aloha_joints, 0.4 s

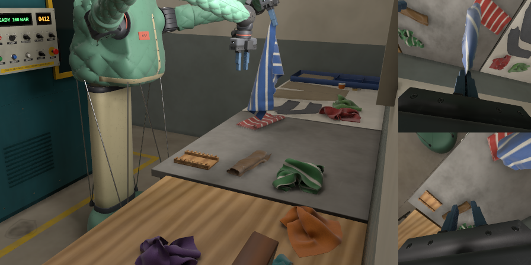R joints 115 33 -115 113 -74 73 96, 696 -64 1143, 0 0 -100, 41 91 0, 30. L joints 103 47 -82 116 83 -96 -107, 740 181 1317, 39 5 -92, -10 99 1, 2. Torso joints 755. Base. Camera 1350 -1549 1393, -47 82 -32, 86 51 2
[1.806, 0.829, -1.430, 2.020, 1.453, -1.677, -1.872, 0.02, 2.013, 0.581, -2.003, 1.964, -1.300, 1.277, 1.684, 0.27, 0.755, 0.000, 0.000, 0.000]

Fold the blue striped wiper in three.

[1.804, 0.835, -1.471, 2.110, 1.174, -1.644, -1.743, 0.00, 2.013, 0.581, -2.003, 1.964, -1.300, 1.277, 1.684, 0.27, 0.755, 0.000, 0.000, 0.000]
